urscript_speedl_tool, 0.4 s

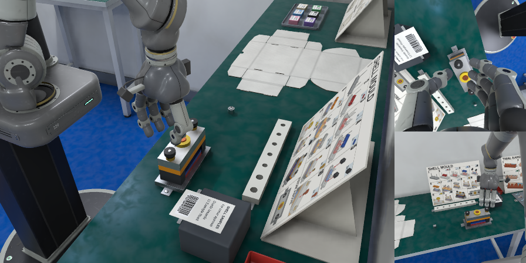R -89 503 657, -4 100 4, -63 -6 77, 35, tips 0 -30 176, 30 28 178, 0 28 178, -30 28 178. Camera 670, -3 61 79, 100 5 0

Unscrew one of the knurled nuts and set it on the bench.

speedl(in_tool([0.002, -0.003, 0.010, 0.00, -0.04, 0.51]), a=5)
rq_move(195)
set_thumb([0.000, 0.000, 0.000])
set_index([0.000, 0.000, 0.000])
set_middle([0.000, 0.000, 0.000])
set_ring([0.000, 0.000, 0.000])
